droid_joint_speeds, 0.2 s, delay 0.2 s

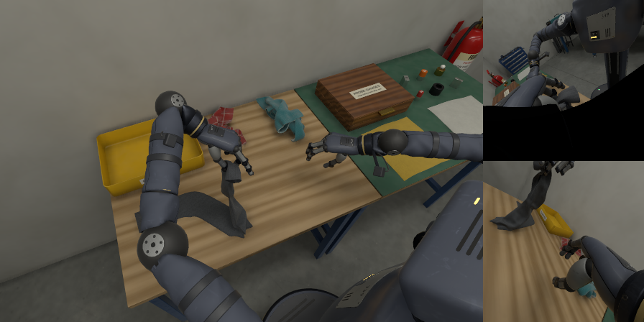R joints 52 88 -61 132 69 -24 15, 460 -231 149, 32 25 -91, 72 57 41, 50, tips 15 15 125, 24 79 126, 6 80 125, -10 40 66, -21 39 60. L joints 94 16 -74 52 135 -112 -71, 516 65 275, -30 -1 -95, 60 77 -19, 7, tips 23 -48 121, 23 -99 126, 6 -40 122, -10 -43 57, -22 -42 52. Torso joints 652. Base. Camera 159 264 875, 49 -32 -81, -56 -83 -1

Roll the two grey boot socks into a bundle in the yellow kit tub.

[-0.20, -0.43, 0.31, 0.01, -0.10, -0.40, 0.03, 0.48, 0.000, 0.000, 0.000, 0.000, 0.000, 0.000, 0.000, 0.000, 0.000, 0.000, 0.000, 0.000, 0.000, 0.000, 0.000, -0.12, 0.11, -0.01, -0.18, -0.04, 0.04, -0.02, 0.89, 0.000, 0.000, 0.000, 0.000, 0.000, 0.000, 0.000, 0.000, 0.000, 0.000, 0.000, 0.000, 0.000, 0.000, 0.000, 0.001, 0.000, 0.000, 0.00]
